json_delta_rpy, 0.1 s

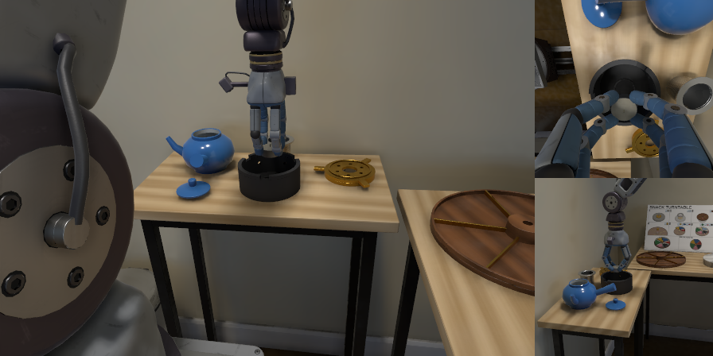R 838 -69 95, 0 0 -100, 100 -1 0, 14, tips 20 -14 146, 18 16 145, -18 16 145, -18 -16 145. Camera 179 -181 357, 88 16 -45, 16 -99 -5

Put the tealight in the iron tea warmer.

{"arm": {"position": {"x": 0.5, "y": 0.7, "z": -0.8}, "grip": 0.00}}
